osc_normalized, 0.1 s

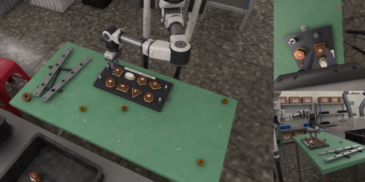R 471 -272 86, 0 0 -100, -97 25 0, 39. Base. Camera 1295 4 1023, -57 -10 -81, -18 98 0

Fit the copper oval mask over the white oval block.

[0.000, 0.000, 0.000, 0.000, 0.000, 0.000, 0.29, -0.027, -0.108, -0.001]
